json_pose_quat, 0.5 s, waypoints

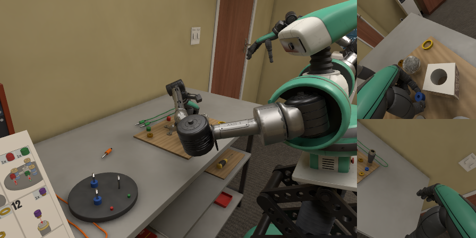R 396 -376 300, 0 0 -100, 100 0 0, 96, tips 15 -12 123, 21 106 124, 4 106 125, -13 107 122, -28 104 102. L 540 13 25, -1 0 -100, 6 100 0, 8, tips 15 -28 124, 16 -59 125, 6 -44 74, -10 -40 65, -21 -39 59. Base. Camera 21 890 496, 51 -76 -40, -82 -57 4
{"right": {"position": [0.396, -0.376, 0.300], "rotation": [0.000, -0.707, -0.707, 0.000], "gripper": 0.096, "thumb": [0.015, -0.012, 0.123], "index": [0.021, 0.106, 0.124], "middle": [0.004, 0.106, 0.125], "ring": [-0.013, 0.107, 0.122], "little": [-0.028, 0.104, 0.102]}, "left": {"position": [0.540, 0.013, 0.025], "rotation": [0.005, -0.032, -0.999, 0.001], "gripper": 0.008, "thumb": [0.015, -0.028, 0.124], "index": [0.016, -0.059, 0.125], "middle": [0.006, -0.044, 0.074], "ring": [-0.010, -0.040, 0.065], "little": [-0.021, -0.039, 0.059]}, "base": [0.000, 0.000, 0.000]}

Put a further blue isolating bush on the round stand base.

{"right": {"position": [0.396, -0.377, 0.300]}, "left": {"position": [0.541, 0.028, 0.042], "gripper": 0.000, "thumb": [0.017, -0.041, 0.121], "index": [0.017, -0.047, 0.122], "middle": [0.006, -0.044, 0.068], "ring": [-0.009, -0.040, 0.060], "little": [-0.020, -0.040, 0.055]}}
